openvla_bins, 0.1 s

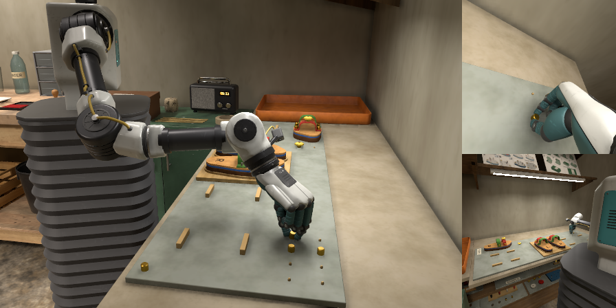R 123 157 770, 1 95 33, 81 18 -55, 0, tips 15 36 124, 16 58 126, 7 43 71, -10 40 63, -21 39 56. Base. Camera 429, -1 -94 -33

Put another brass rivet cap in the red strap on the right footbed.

129 124 126 128 128 128 0 128 128 128 128 128 128 128 128 128 128 128 128 128 128 128 128 128 128
